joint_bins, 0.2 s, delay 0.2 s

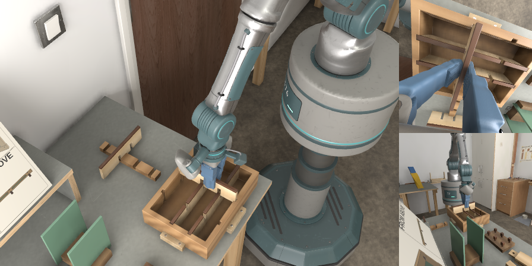R joints -32 43 110 -1 27 76, 468 277 92, 1 0 -100, 68 73 1, 8. Torso joints 279. Base. Camera 622 953 1151, -11 -62 -78, -98 18 0

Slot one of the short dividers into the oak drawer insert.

128 133 127 128 124 128 0 128 128 128 128
